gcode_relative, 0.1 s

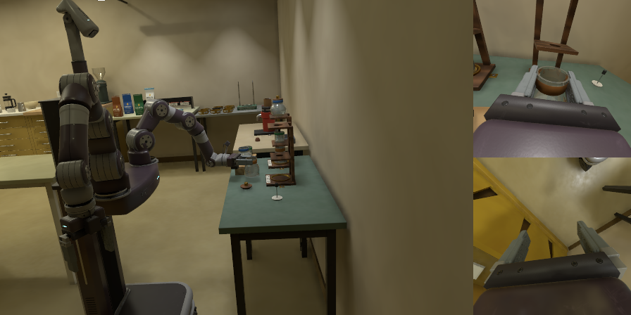R 139 -535 849, 0 0 -100, 52 85 0, 94. L 554 387 805, 96 -27 0, -27 -96 1, 55. Base. Camera 582 -1294 1303, -6 96 -27, 100 4 -8

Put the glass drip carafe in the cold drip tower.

T2 G91 G1 X5.5 Y-1.8 Z-0.1 A0.0 B0.0 C0.0 S49.0
